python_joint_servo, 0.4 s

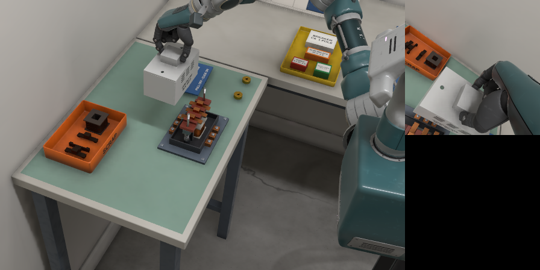R joints 137 60 -115 108 85 -77 55, 538 -249 223, 1 0 -100, 99 -17 1, 24, tips 15 19 124, 14 72 125, 7 45 63, -10 42 56, -22 42 51. Torso joints 527. Base. Camera 294 740 977, 11 -70 -71, -97 -22 7
arm.servo_j([2.388, 1.052, -1.999, 1.881, 1.489, -1.351, 0.966])
arm.gripper.move(0.024)
arm.move_thumb(0.015, 0.019, 0.124)
arm.move_index(0.014, 0.072, 0.125)
arm.move_middle(0.007, 0.045, 0.063)
arm.move_ring(-0.010, 0.042, 0.056)
arm.move_little(-0.022, 0.042, 0.051)
torso.move(0.527)
base.move(0.000, 0.000, 0.000)

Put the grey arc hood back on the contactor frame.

arm.servo_j([2.491, 1.113, -1.958, 2.088, 1.549, -1.474, 1.091])
arm.gripper.move(0.009)
arm.move_thumb(0.016, 0.047, 0.116)
arm.move_index(0.018, 0.045, 0.116)
arm.move_ring(-0.011, 0.043, 0.056)
arm.move_little(-0.021, 0.042, 0.051)
